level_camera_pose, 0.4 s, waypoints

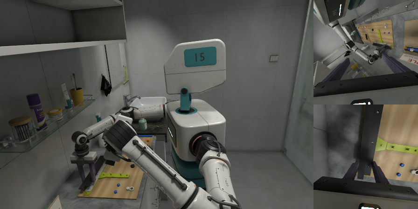R -427 714 865, 0 100 0, 99 0 -12, 50. L -171 340 619, -27 48 83, -31 77 -55, 128. Base. Camera 765, -2 33 94, 100 7 0
R393679466500600500599500488050 L457585405473548583469577445128 B500500500

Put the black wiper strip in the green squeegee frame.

R393680466500600500599500488040
